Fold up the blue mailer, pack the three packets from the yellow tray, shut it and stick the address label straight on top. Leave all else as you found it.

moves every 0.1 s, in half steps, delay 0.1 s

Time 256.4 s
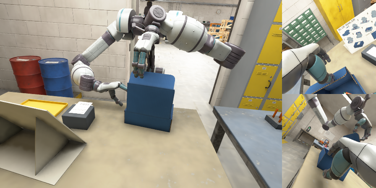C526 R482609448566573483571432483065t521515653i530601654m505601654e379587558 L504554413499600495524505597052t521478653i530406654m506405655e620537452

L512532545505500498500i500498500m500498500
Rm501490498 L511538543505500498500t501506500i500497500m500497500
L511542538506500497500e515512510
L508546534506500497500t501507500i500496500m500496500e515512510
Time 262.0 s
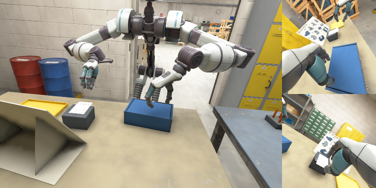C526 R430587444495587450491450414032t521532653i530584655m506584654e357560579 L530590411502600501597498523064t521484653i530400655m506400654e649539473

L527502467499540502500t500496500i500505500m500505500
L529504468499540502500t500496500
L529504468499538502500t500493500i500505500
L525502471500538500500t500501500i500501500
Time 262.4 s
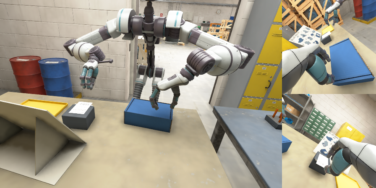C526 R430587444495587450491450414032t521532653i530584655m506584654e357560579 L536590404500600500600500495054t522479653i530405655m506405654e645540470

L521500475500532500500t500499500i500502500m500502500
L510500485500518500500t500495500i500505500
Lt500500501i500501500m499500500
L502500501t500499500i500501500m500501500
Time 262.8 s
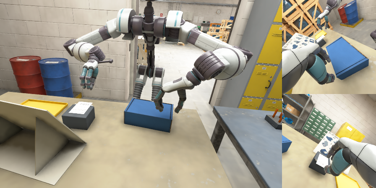C526 R430588444495587450491450414032t521532653i530584655m506584654e357560579 L539591400499600500597501476047t522475653i530409655m506407654e642541468

L502500501t500501500i500498500
hold
R500502500498500499500t500501500
R496518495486500501500
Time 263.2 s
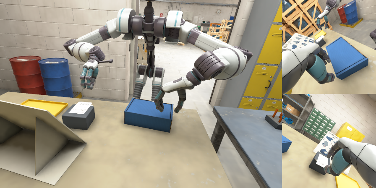C526 R430587444495587450491450414032t521532653i530584655m506584654e358560580 L539591400499600500597501477048t522476653i530408655m506408654e642541468

R492538489471500502500t500502500i500499500m500499500
R491554488461500504500t500503499i500497499
R492556486459500505500t500501500i500498500e543574551
R493556484459500505500t500502500i500499500e553582545
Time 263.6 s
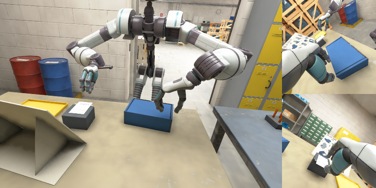C526 R429595441494575434492434425028t521534653i530582654m506583654e363571588 L539591400500600500597500477048t522476653i530408655m506408654e642541468

R494554483461498504500t500504500i500498500m500499500
R495544479470500504500t500501500i500499500m500498500
R495528472482500504500t500502500i500498500m500499500
R497514464t500499500i501500500
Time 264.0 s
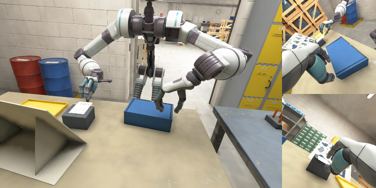C526 R428603436492558419495418443024t522536653i530580655m506582654e374586593 L539591400500600500597500477048t522476653i530408655m506408654e642541468

R496510461t500501500i500498500m500497500
R497504473498500499500t500503499i500498499m500499500
Rt499500500i500499500
Rt499500500
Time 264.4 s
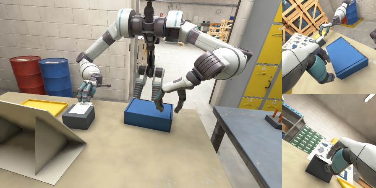C526 R427605430493556417495417444021t522538653i530578654m506580654e376589590 L539591400500600500597500477048t522476653i530408655m506408654e642541468

Rt500503500i500498500m500498500
Rt500501500i500499500
Rt500504500i500496500m500495500
Rt500503500i500496500m500495500
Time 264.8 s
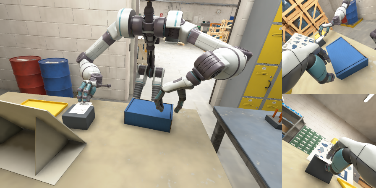C526 R427605430493556417495417444018t521539653i530577654m506578654e376589590 L539591400500600500597500477048t522476653i530408655m506408654e642541468

Rt500503500i500496500m500495500
Rt500503500i500496500m500495500
Rt500503500i500496500m500495500
Rt500503500i500496500m500495500
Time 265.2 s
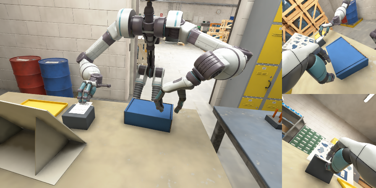C526 R427605430493556417495417444009t521543653i530572654m506572654e376589590 L539591400500600500597500477048t522476653i530408655m506408654e642541468

Rt500503500i500495500m500495500
Rt500503500i500495500m500495500
Rt500504500i500495500m500499500
Rt500505500i500500499m500501500
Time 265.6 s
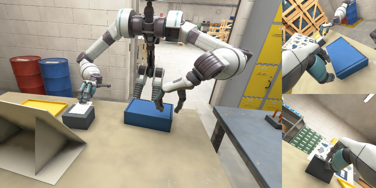C526 R427604430493556417495417445002t521545653i530567655m506567655e376589590 L539591400500600500597500477048t522476653i530408655m506408654e642541468

Rt500504499i500497499m500498499
Rt501507498i499494498m500495498
Rt501510496i499490497m500493497
hold
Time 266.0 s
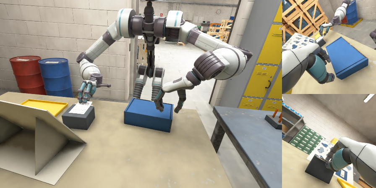C526 R427604430493556417495417445000t521547653i530567655m505567655e376589590 L539591400500600500597500477048t522476653i530408655m506408654e642541468

R501502498
R499490497m501495498e490488492
R500474496
R498462495i500493497
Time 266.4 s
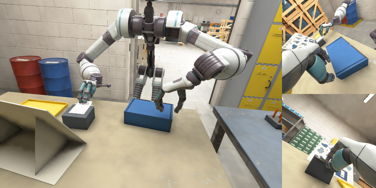C526 R427603430493555417495417445000t522548652i529565654m506566654e375587589 L539591400500600500597500477048t522476653i530408655m506408654e642541468

R500460496i500494497
R500456491m500497499
R500456488t501506498i500495498m500498499
R500454488t500504499i500496499m500499500e480478478
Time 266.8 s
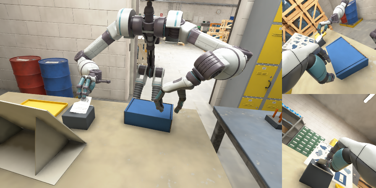C526 R427594428493556417495417444000t522550652i530564654m506564654e372584586 L539591400500600500597500477048t522476653i530408655m506408654e642541468

R498450487e479474477
R498446487
R500444488
R499462493
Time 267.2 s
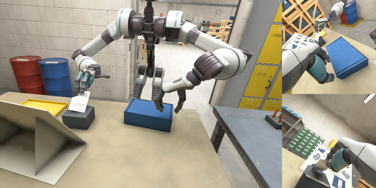C526 R427584426493556417495417444000t521549652i530564654m506564654e368579581 L539591400500600500597500477048t522476653i530408655m506408654e642541468

hold
R500498500
hold
R504500500
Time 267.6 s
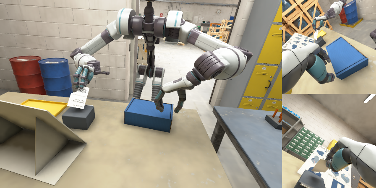C526 R427580425493556417495417444000t521549652i530564654m506564654e368578581 L539591400500600500597500477048t522476653i530408655m506408654e642541468

R537500502500502500500
R582500504500504500500e535542465
R613500506499504502500t501506498i499495498m500498499e553560449
R619498504497506501500t501505498e564568446
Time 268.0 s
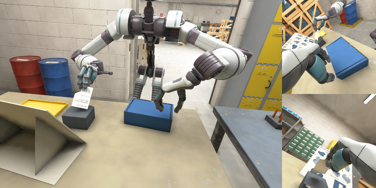C526 R437580426491556417494417445000t521549652i530564654m506564654e374585575 L539591400500600500597500477048t522476653i530408655m506408654e642541468

R618500506497506501500m500499499e573572447
R615498507500506500500t501505499e580570446
R617500507500504500500e586568447
R617500507500504500500e593564448
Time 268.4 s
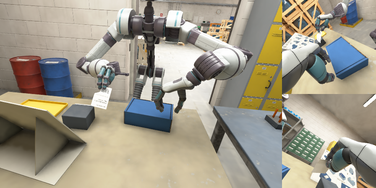C526 R461580427488555417492416446000t521549652i529564654m506564654e391600564 L539591400500600500597500477048t522476653i530408655m506408654e642541468

R618502506497506501500e598560451
R616500505497506501500e604556452
R616500505500506500500e607550456
R615500507500504500500e609544460
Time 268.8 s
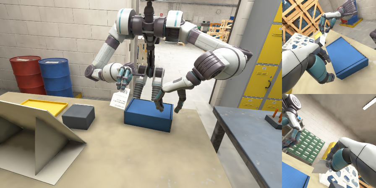C526 R485580429484554417490416447000t521549652i529564654m506564654e412612554 L539591400500600500597500477048t522476653i530408655m506408654e642541468

R615500507497504501500e610538462
R612504507497504501500e607534468
R587510507500504500500e584522480
R557522509500502500500t501507498i500494498m500498500e552514497
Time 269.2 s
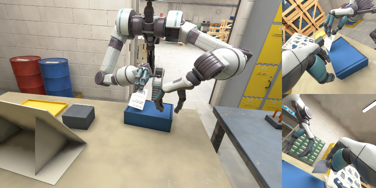C526 R509581431481553417489415449000t521549652i529564654m506564654e433619549 L539591400500600500597500477048t522476653i530408655m506408654e642541468

R528536511t502508497m500498499e520510513
R511546513496500500500t501505498i500495498e499508522
R504548514493500501500m500498499
R503548515489500503500t501505499m500499500
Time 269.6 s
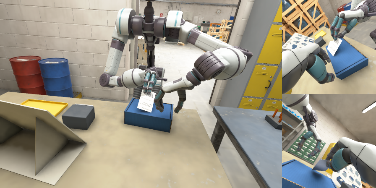C526 R514588433480551416488414450000t521549652i530564654m506563654e435620552 L539591400500600500597500477048t522476653i530408655m506408654e642541468

R505546516486500504500
R505542519482500504500
R502528513487500502500
R502514505495498502500
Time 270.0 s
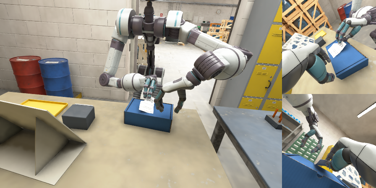C526 R515597437479542411490409460000t521550652i530564654m505564654e433621558 L539591400500600500597500477048t522476653i530408655m506408654e642541468

hold
hold
R500496500497510489500e525506496
R500490500495518481500
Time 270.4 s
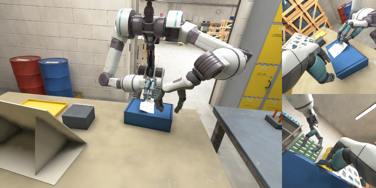C526 R515597437480541411491409461000t521550652i530564654m505564654e434622558 L539591400500600500597500477048t522476653i530408655m506408654e642541468

R503496499495518479500
R503502499495514484500
R501506498495512488500
R500508500494510490500
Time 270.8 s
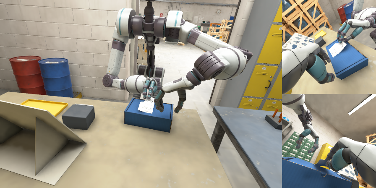C526 R515597437475540412474410466000t521550652i530564654m505564654e443624559 L539591400500600500597500477048t522476653i530408655m506408654e642541468

R500506500497506494500
R500502500499502497500
hold
hold
